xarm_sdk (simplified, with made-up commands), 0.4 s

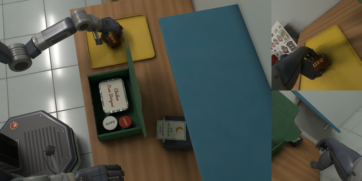R 479 -332 258, 42 -2 -91, 91 -4 42, 52, tips 15 14 124, 21 81 125, 4 81 125, -12 81 122, -27 83 109. L 609 289 22, 0 0 -100, -97 -23 0, 45, tips 15 -17 124, 21 -76 125, 4 -76 125, -13 -76 122, -28 -73 110. Base. Camera 543 -450 1258, 8 35 -93, 97 -25 -1
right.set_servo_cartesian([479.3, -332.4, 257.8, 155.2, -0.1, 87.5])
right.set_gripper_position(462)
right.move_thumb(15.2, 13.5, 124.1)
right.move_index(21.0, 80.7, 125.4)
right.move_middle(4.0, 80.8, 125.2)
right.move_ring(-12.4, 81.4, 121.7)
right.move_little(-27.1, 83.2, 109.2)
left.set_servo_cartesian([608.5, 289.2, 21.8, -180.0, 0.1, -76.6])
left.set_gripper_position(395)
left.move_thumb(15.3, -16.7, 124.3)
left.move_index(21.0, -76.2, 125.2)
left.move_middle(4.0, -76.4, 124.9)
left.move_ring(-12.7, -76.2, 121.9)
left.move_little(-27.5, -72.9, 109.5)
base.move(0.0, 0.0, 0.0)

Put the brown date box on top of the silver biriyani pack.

right.set_servo_cartesian([494.7, -294.1, 275.2, 154.3, 0.1, 87.5])
right.set_gripper_position(189)
right.move_thumb(15.2, 30.2, 124.2)
right.move_index(21.0, 64.8, 125.5)
right.move_middle(4.0, 66.7, 125.3)
right.move_ring(-12.4, 65.7, 121.8)
right.move_little(-27.2, 68.2, 109.3)
left.set_servo_cartesian([604.0, 279.6, 55.5, -180.0, 0.1, -77.1])
left.set_gripper_position(265)
left.move_thumb(15.3, -28.4, 122.4)
left.move_index(20.9, -69.7, 124.2)
left.move_middle(4.1, -73.1, 124.0)
left.move_ring(-12.5, -75.4, 121.6)
left.move_little(-27.4, -72.2, 109.5)
base.move(0.0, -0.2, 0.0)
